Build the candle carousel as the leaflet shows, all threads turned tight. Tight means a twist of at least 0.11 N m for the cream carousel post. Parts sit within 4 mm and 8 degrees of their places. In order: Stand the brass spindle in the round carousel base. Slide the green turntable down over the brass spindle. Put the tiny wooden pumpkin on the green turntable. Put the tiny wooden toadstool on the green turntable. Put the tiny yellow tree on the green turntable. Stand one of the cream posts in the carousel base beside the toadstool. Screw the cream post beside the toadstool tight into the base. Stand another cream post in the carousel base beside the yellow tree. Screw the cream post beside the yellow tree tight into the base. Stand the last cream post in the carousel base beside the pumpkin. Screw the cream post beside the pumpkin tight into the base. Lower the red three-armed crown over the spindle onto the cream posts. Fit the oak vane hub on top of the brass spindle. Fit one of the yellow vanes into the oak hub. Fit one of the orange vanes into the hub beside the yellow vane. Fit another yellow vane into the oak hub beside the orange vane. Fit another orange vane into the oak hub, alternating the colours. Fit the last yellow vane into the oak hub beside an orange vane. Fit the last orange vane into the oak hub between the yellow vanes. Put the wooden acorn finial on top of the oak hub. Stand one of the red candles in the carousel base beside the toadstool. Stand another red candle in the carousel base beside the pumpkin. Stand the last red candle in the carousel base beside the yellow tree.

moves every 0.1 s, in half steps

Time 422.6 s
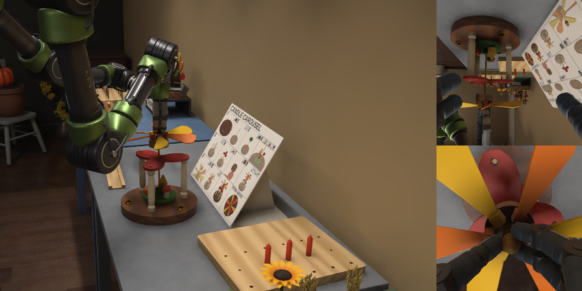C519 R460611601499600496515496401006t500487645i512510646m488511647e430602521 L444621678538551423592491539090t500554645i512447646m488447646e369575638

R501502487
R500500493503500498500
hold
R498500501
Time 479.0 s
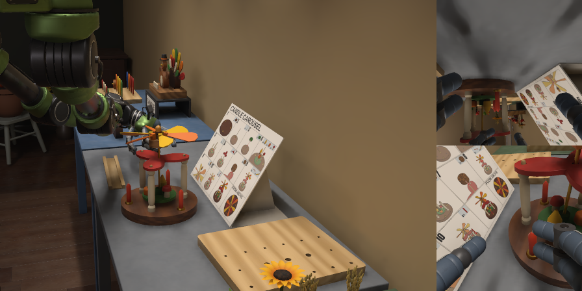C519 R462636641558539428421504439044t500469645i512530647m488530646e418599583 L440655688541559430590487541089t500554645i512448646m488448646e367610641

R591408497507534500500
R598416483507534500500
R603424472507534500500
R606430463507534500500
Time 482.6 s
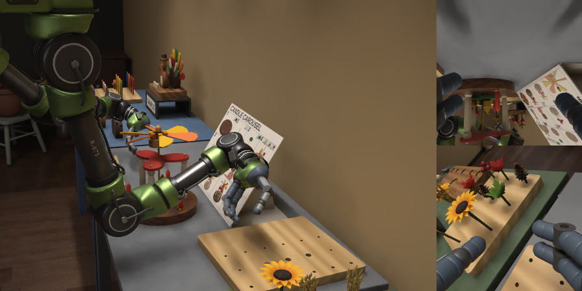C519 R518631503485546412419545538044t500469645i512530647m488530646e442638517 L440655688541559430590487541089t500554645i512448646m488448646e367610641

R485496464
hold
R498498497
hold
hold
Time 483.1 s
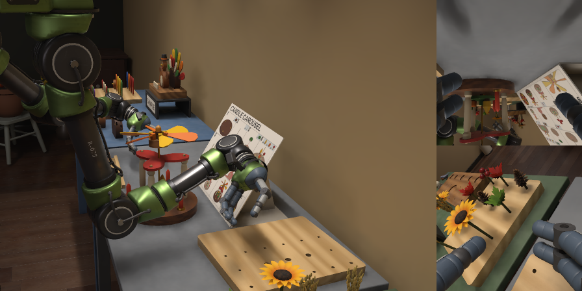C519 R517630500483545412421546539044t500469645i512530647m488530646e441639515 L441655688540559430590487541089t500554645i512448646m488448646e367610642

hold
hold
L502498499
hold
hold
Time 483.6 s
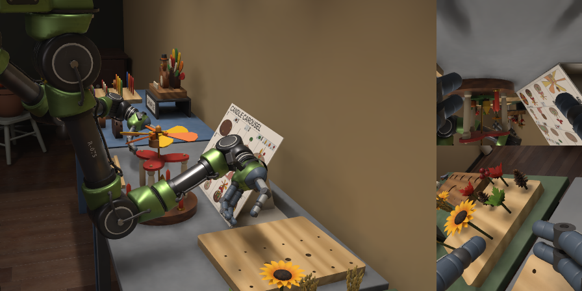C519 R517630500483545412421546539044t500469645i512530647m488530646e441639515 L441655688540559430590487541089t500554645i512448646m488448646e367610642

hold
R499498498 L498496497
R499492498e501492502 L498488497e501490502
R499478498e501478502 L498476497e501476502
R499462498e501462502 L499460498e502458503
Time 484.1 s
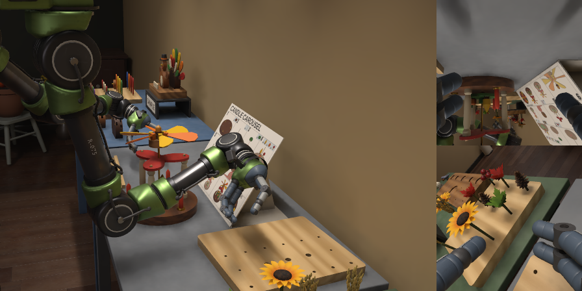C519 R517628500483545412421546539044t500469645i512530647m488530646e441637515 L441653688540559430590487541089t500554645i512448646m488448646e367609641

R499446498e504452502 L499446498e501450502
R499438498e505448504 L499436498e501448502
R499440498e504448502 L499440498e501448502
R499448498e504450502 L499446498e501448502
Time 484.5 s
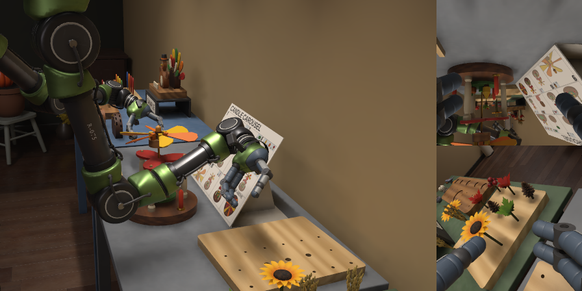C519 R517617500483545412421546539044t500469645i512530647m488530646e441629516 L441642688541559430590487541089t500554645i512448646m488448646e367600641

R499452498e501452502 L498452497e502448503
R499454498e501452502 L499452498e502448503
R499450498e501452502 L499450498e502448503
R499450498e501452502 L499450498e502448503
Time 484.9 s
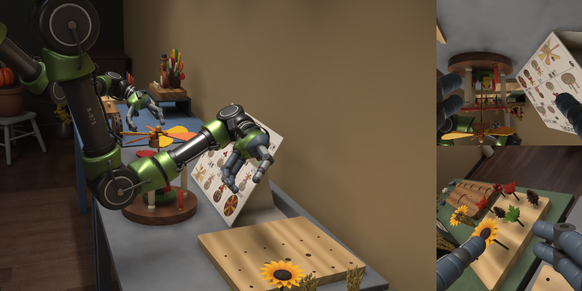C519 R517609500483545412421546539044t500469645i512530647m488530646e441620516 L441634688540559430590487541089t500554645i512448646m488448646e367592641

R499452498e501452502 L498452497e502448503
R499454498e501450502 L498454497e502448503
R499462498e500450500 L498460497e502446503
R499472498e497460500 L499470498e503452505
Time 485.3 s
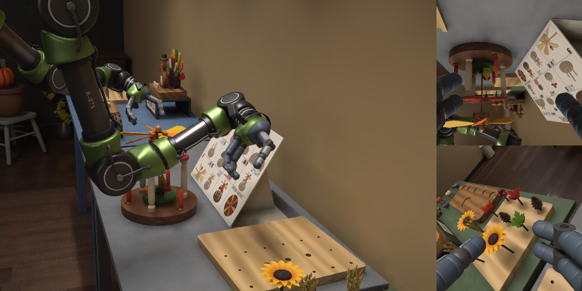C519 R517601500483545412421546539044t500469645i512530647m488530646e441611516 L441626688540559430590487541089t500554645i512448646m488448646e367583641

hold
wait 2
R499498498
hold
hold
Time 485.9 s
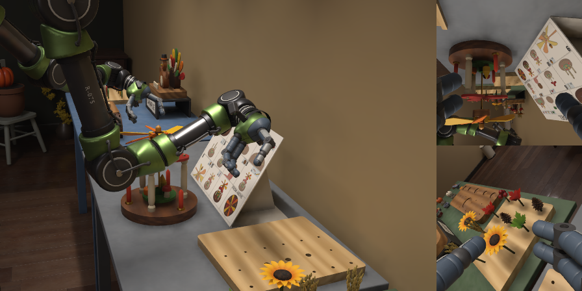C519 R517600500483545412421546539044t500469645i512530647m488530646e441609515 L441625688540559430590487541089t500554645i512448646m488448646e367580642

L505492469508512497500t500491500i500508500m500508500
L513484442517524496500t500487500i500513500m500513500
L518478421524534493500t500487500i500513500m500513500
L520472417526536492500t500488500i500513500m500512500
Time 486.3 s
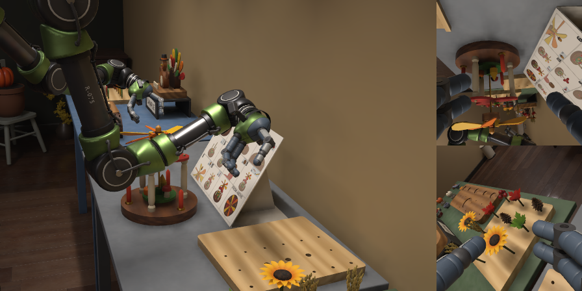C519 R517600500483545412421546539044t500469645i512530647m488530646e441609515 L443623680534564431594482529068t500543645i512458646m488458646e368584636

L523470418524538493500t500488500i500512500m500512500
L525468417524538493500t500488500i500512500m500512500
L526468418524536493500t500488500i500512500m500512500
L528468417524536493500t500499500i500501500m500501500
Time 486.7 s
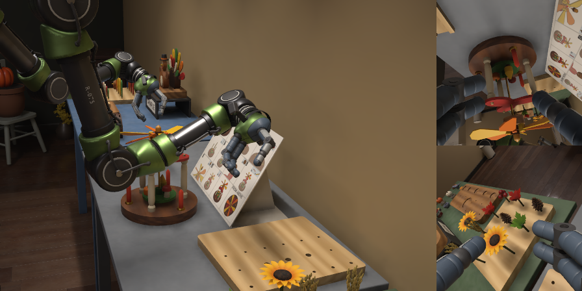C519 R517600500483545412421546539044t500469645i512530647m488530646e441609515 L447618666521574436597475503041t500529645i512471646m488471647e371589628

L526468416524536493500t500495499i500504499m500504499
L526468416524538493500t500499500i500501500m500501500
L526468416523538491500t500495499i500504499m500504499
L526468416523536491500t500493498i500506499m500506499
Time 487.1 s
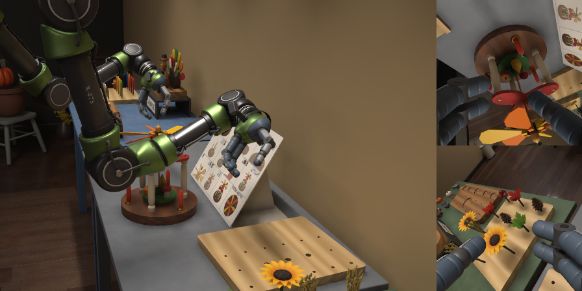C519 R517600500483545412421546539044t500469645i512530647m488530646e441609515 L452613651511582445593472477034t500526645i512474646m488474646e375592621

L524468415523536491500t500500501i500500501m500500501
L523470414524536493500t500498500i500501500m500502500
L520472413524536493500t500501502i500501501m500501501
L518474414523536491500t500498500i500502500m500502500
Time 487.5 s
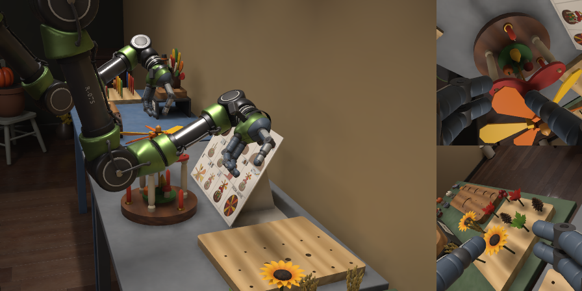C519 R517600500483545412421546539044t500469645i512530647m488530646e441609515 L457608636504590456584473452029t500523645i512476646m488476646e379593614

L515474414523536491500t500500501
L514476415525536490500
L509478415525536490500t500501500
L507480415525536490500
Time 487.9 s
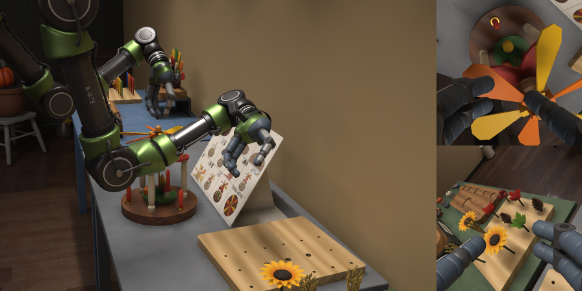C519 R517600500483545412421546539044t500469645i512530647m488530646e441609515 L459604621501596471569478431028t500523646i512478646m488477646e383595607

L503484417524536493500
L502488418524536493500
L498498423524534493500
L495504437520526493500
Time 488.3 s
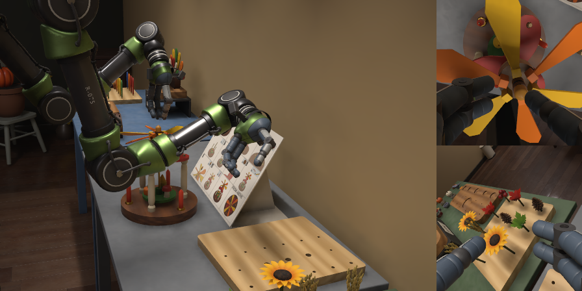C519 R517600500483545412421546539044t500469645i512530647m488530646e441609515 L460602607501599486551487415029t500524645i512478646m488477646e385596599

hold
L495502486503506498500
hold
hold
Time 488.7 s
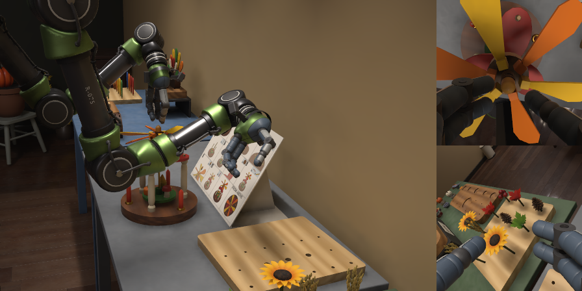C519 R517600500483545412421546539044t500469645i512530647m488530646e441609516 L460603602502600491545491411029t500524645i512478646m488477646e384597596

hold
hold
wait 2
L497498502
hold
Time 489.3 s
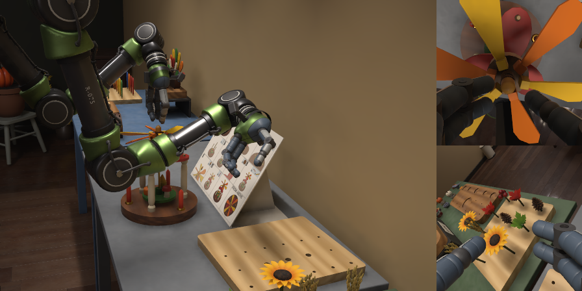C519 R517600500483545412421546539044t500469645i512530647m488530646e441609516 L460603602502600491545491411029t500524645i512478646m488477646e384597596

hold
hold
L496502498501486502500
L495506496501472502500
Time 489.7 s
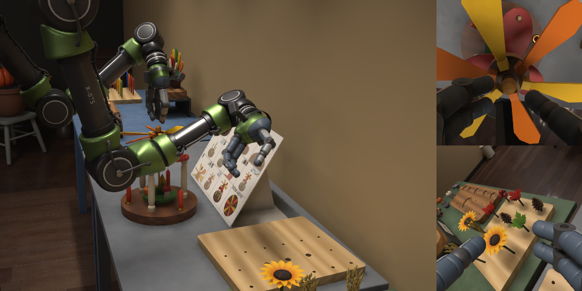C519 R517600500483545412420546539044t500469645i512530647m488530646e441609516 L460603603502600491547491412029t500524645i512478646m488477646e384597596

L495510493502464503500
L495512493504462502500
L497512495503464500500
L497516495503466500500
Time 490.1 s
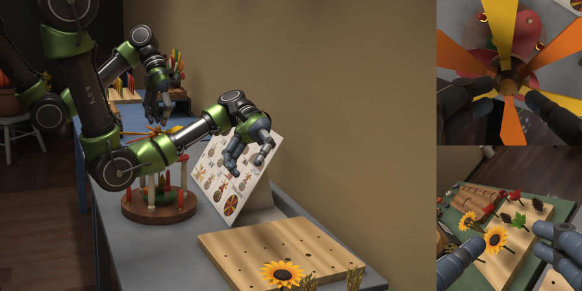C519 R517600500483545412421546539044t500469645i512530647m488530646e441609515 L460605602502600493565493425029t500524645i512478646m488477646e380600593

L498518497501478502500
L498520497
L496518498500496500500
L497516500
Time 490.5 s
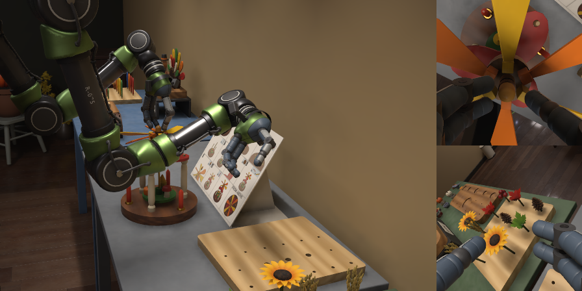C519 R517600500483545412421546539044t500469645i512530647m488530646e441609516 L460609601502600493573494432029t500524645i512478646m488477646e378601592

L497510500
hold
hold
Lt500496500i500503500m500504500
Lt500495500i500504500
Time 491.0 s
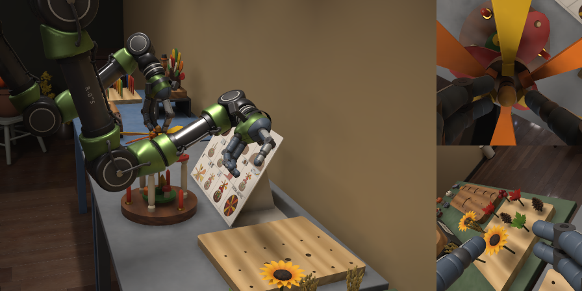C519 R517600500483545412421546539044t500469645i512530647m488530646e441609516 L460610601502600494573494432028t500523645i512478646m488478646e377602591

Lm500504500
Lt500495500i500504500m500504500
Lt500495500i500504500m500504500
Li500504500m500504500
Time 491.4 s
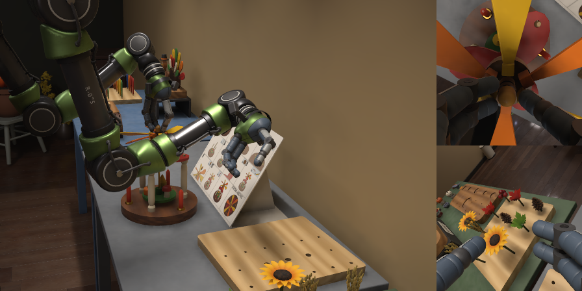C519 R517600500483545412421546539044t500469645i512530647m488530646e441609516 L460610601502600494573494432017t500517645i512483646m488483646e377602591

Lt500495500i500504500m500504500
Lt500495500i500504500m500504500
Lt500495500i500504500m500504500
Lt500501500i500501500m500505500
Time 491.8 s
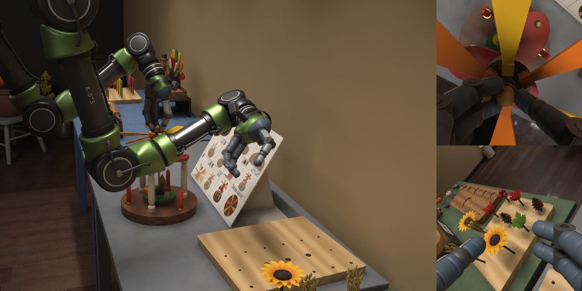C519 R517600500483545412421546539044t500469645i512530647m488530646e441609516 L460610601502600494573494432009t500512646i512486647m488487647e377602591

Lt500498499m500501500
Lt500494497i500503498m500503498
hold
Lt500495498i500503499
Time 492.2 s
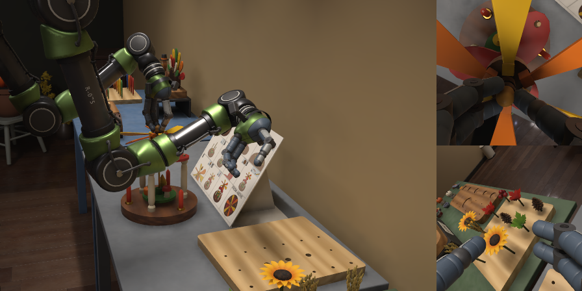C519 R517600500483545412421546539044t500469645i512530647m488530646e441609516 L460610601502600494573494432007t500511645i512487646m488487646e377602591

Lt500496499m500503499
hold
hold
L500500493507500503500
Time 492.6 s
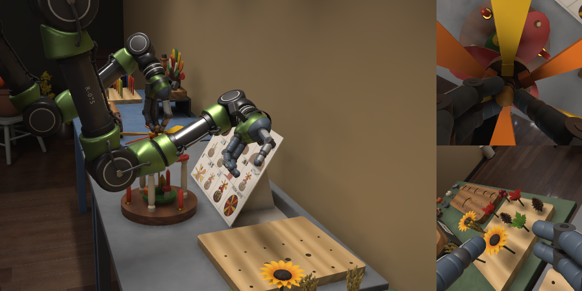C519 R517600500483545412421546539044t500469645i512530647m488530646e441609516 L460610601502600494573494432007t500511645i512486646m488487646e377602591

L504500488515500507500i500504499m500504499
L506500484520500508500
L504500485520500508500
L501500492
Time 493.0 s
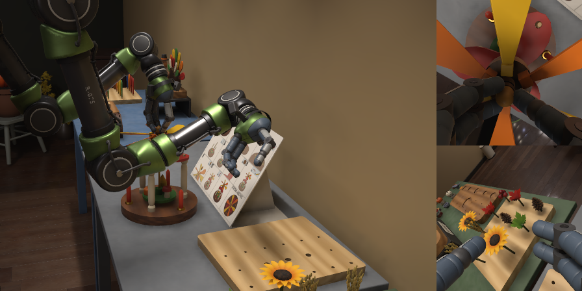C519 R517600500483545412421546539044t500469645i512530647m488530646e441609516 L461611599498600504573504432007t500511645i512487646m488487646e379601589

L497500500
L495500503t500495498m500504498
L493500505
hold
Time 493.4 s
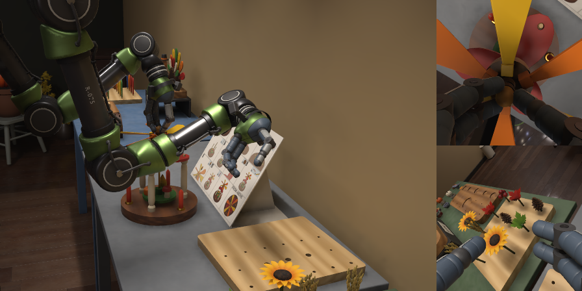C519 R517600500483545412421546539044t500469645i512530647m488530646e441609516 L461611599497600506573506432007t500511645i512487646m488487646e380601589

L497498500i500504498
hold
Li500505498m500505498
Lm500505499
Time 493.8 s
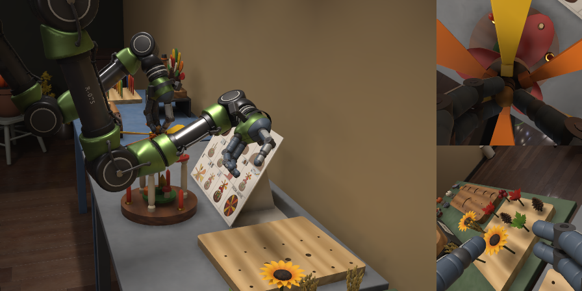C519 R517600500483545412420546539044t500469645i512530647m488530646e441609516 L461611599497600506573506432007t500511645i512487646m488487646e380601589

hold
hold
Li500504499
Lt500498499i500502499m500502499
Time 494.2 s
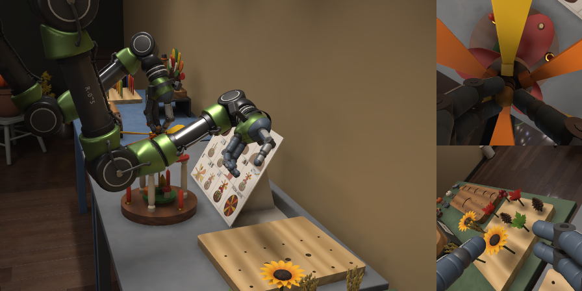C519 R517600500483545412421546539044t500469645i512530647m488530646e441609516 L461611599497600506573506432006t500511645i512487646m488487646e380601589

Lt500501500i500499500m500499500
Lt500502500i500498500m500498500
hold
hold
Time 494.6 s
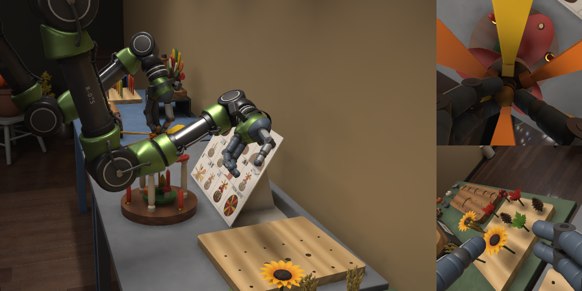C519 R517600500483545412421546539044t500469645i512530647m488530646e441609516 L461611599497600506573506432010t500513645i512485646m488486647e380601589

hold
Lm500499500
Lt500512500i500491500m500491500
Lt500515500i500490500
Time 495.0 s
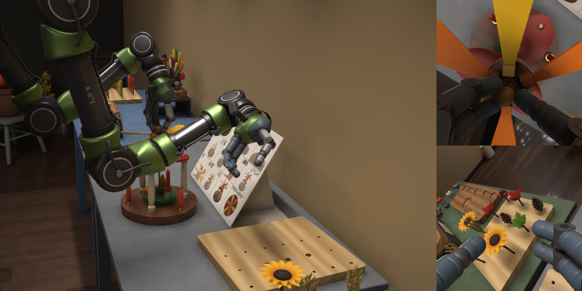C519 R517600500483545412421546539044t500469645i512530647m488530646e441609516 L461611599497600506573506432014t500515645i512484646m488484647e380601589

Lt500515500i500492500m500493500
Lt500505500i500497500
Lt500499500
hold
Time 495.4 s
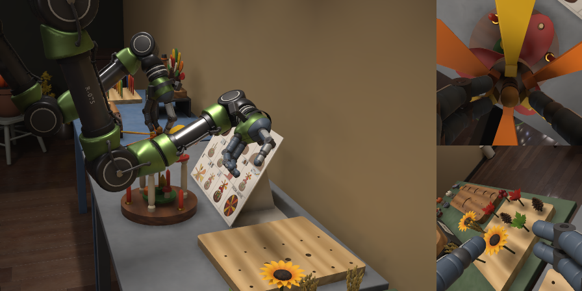C519 R517600500483545412421546539044t500469645i512530647m488530646e441609516 L461611599497600506573506432033t500527645i512476646m488477647e380601589

hold
hold
L497488500
L497472500
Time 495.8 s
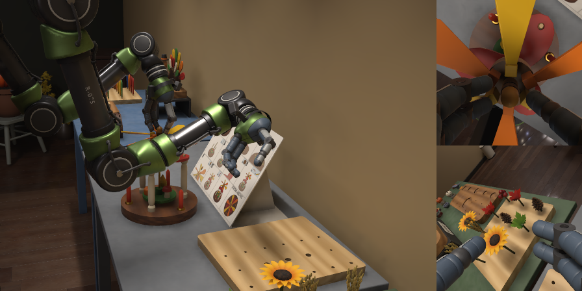C519 R517600500483545412421546539044t500469645i512530647m488530646e441609516 L461610599497600506573506432031t500525645i512476646m488477647e380601589

L499458498
L499454496t500502500i500499500m500498500
L500450497t500507500i500493500m500493500
L504448499500498497500m500493500
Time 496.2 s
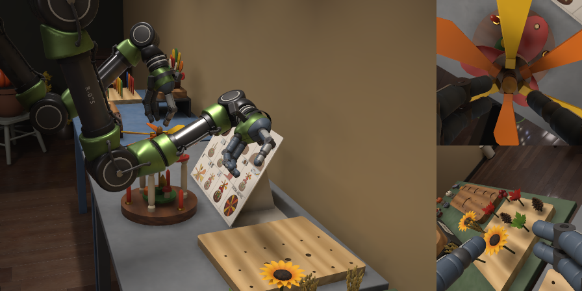C519 R517600500483545412421546539044t500469645i512530647m488530646e441609516 L461603599497600506573506432035t500527645i512475646m488475647e384599590

L511442505496496491500
L520432511490494482500
L524426513487494478500
L526426513486494476500
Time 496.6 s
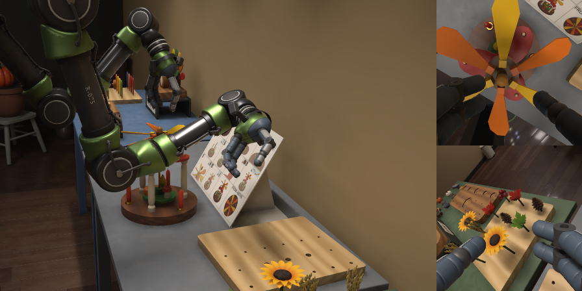C519 R517600500483545412421546539044t500469645i512530647m488530646e441609516 L465591600506600501575497434045t500532645i512469646m488470647e388595593

L519444509489496481500
L509470506
hold
hold
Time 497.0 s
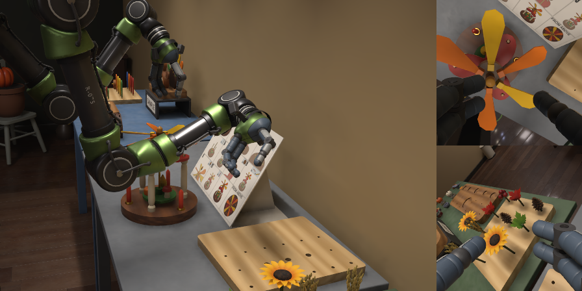C519 R517600500483545412421546539044t500469645i512530647m488530646e441609516 L468584601514599497576487436045t500532645i512469646m488470647e390594595

L497498500
hold
hold
hold
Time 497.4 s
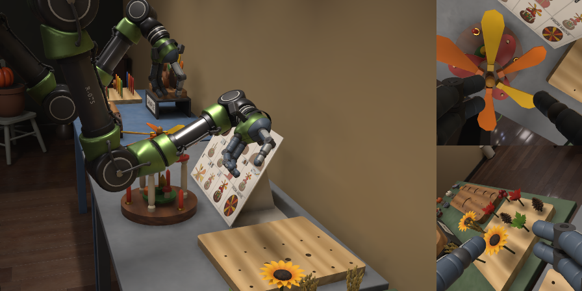C519 R517600500483545412421546539044t500469645i512530647m488530646e441609515 L468584601514599497576487436045t500532645i512469646m488470647e390594595

hold
hold
hold
hold
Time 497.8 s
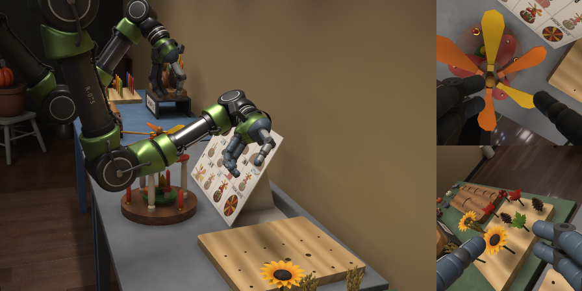C519 R517600500483545412420546539044t500469645i512530647m488530646e441609516 L468584601514599497576487436045t500532645i512469646m488470647e390594595

done
